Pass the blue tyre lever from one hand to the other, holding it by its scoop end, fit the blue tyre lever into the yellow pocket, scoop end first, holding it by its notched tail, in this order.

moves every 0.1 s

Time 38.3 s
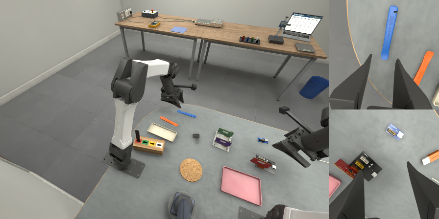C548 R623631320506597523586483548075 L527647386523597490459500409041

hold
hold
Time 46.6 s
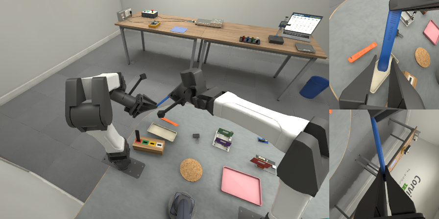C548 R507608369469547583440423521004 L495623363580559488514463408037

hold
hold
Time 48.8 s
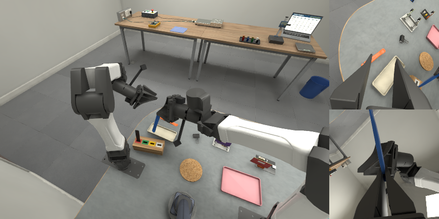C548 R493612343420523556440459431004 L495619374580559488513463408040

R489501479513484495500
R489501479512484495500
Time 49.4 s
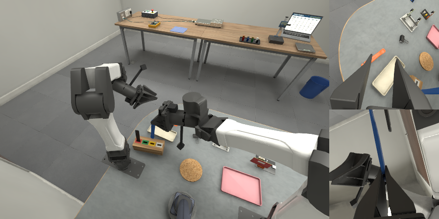C548 R487613332409522534462483409004 L495619374580559488513463408040

R492503483510486495500
R493503487507489496500
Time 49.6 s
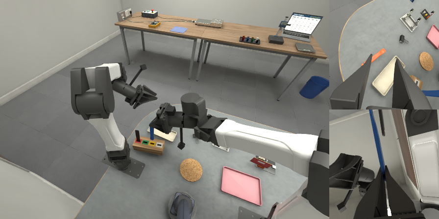C548 R485614329407523528470490405004 L495619374580559488513463408040

R495502492504494497500
R498502496
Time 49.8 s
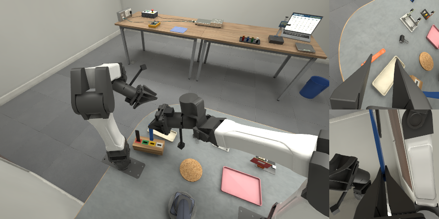C548 R485614328406524525472493404004 L495619374580559488513463408040

hold
hold
R499504498501498499500
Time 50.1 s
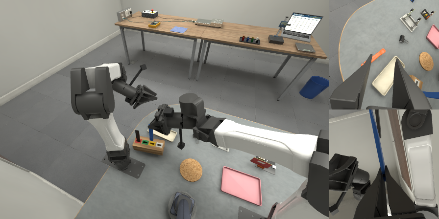C548 R485614328406524525472493404004 L495619374580559488513463408040

R499507498503496498500
R499510498504495498500
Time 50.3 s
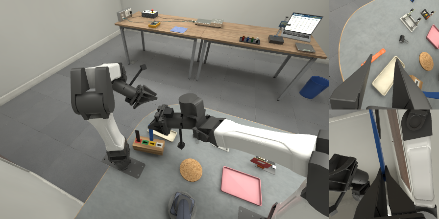C548 R484615328406524524474494404004 L495619374580559488513463408040

R499512498504496498500
R499510498502497498500
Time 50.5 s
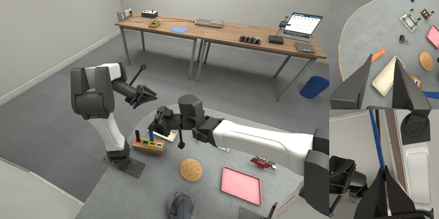C548 R484617327406525522476497403004 L495619374580559488513463408040

R499507500
hold
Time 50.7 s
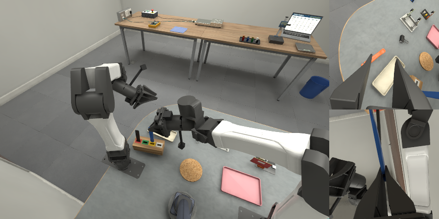C548 R484618327406526521477498403004 L495619374580559488513463408040

hold
hold
R499502498
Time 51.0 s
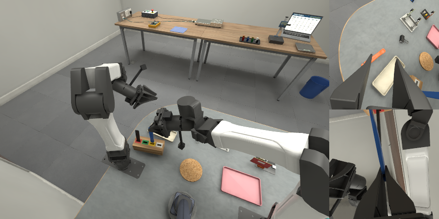C548 R484619327406526521477498403004 L495619374580559488513463408040

R499503497
R499506498
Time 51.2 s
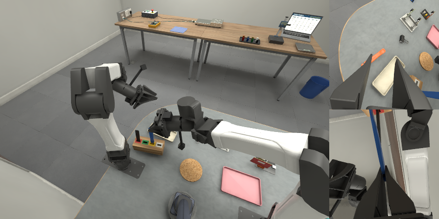C548 R484619327406527521477497403004 L495619374580559488513463408040

R499507500
R500508500
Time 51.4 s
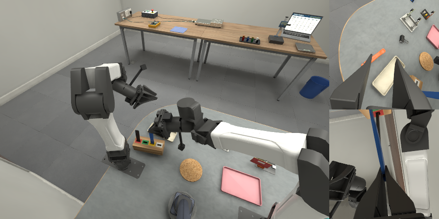C548 R484621327406527521478497403004 L495619374580559488513463408040

R500508499
R499509499
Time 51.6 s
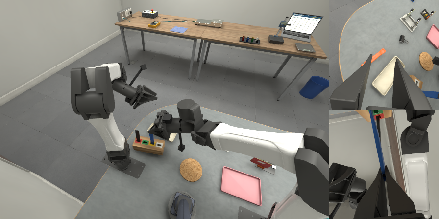C548 R484622326406527521478497403004 L495619374580559488513463408040

R499510500
R500512500
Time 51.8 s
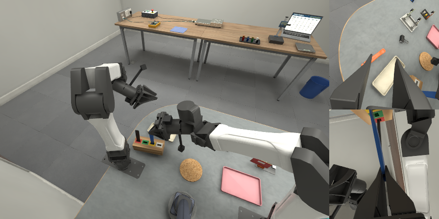C548 R484624326406526521478498403004 L495619374580559488513463408040

R500514500
R500515500
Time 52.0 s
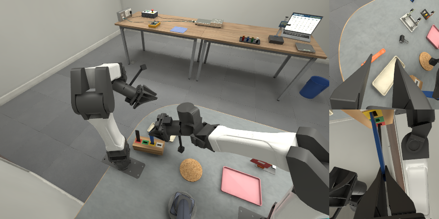C548 R484626326406526521478498403004 L495619374580559488513463408040

R499514500
R499511499
